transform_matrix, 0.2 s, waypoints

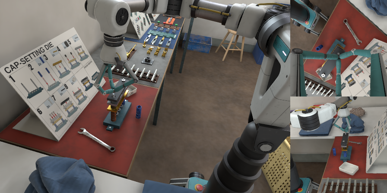R 535 16 142, 0 0 -100, 100 9 0, 7, tips 0 -8 166, 9 5 167, -9 5 167. Base. Camera 313 575 597, 15 -79 -60, -96 -25 9
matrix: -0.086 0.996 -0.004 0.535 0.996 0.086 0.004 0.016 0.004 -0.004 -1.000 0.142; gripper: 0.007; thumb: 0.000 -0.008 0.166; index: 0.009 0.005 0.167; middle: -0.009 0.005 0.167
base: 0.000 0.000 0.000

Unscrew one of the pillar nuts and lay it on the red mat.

matrix: 0.010 1.000 -0.005 0.530 1.000 -0.010 0.005 0.029 0.005 -0.005 -1.000 0.147; gripper: 0.000; thumb: 0.000 -0.005 0.164; index: 0.004 0.004 0.165; middle: -0.005 0.002 0.165
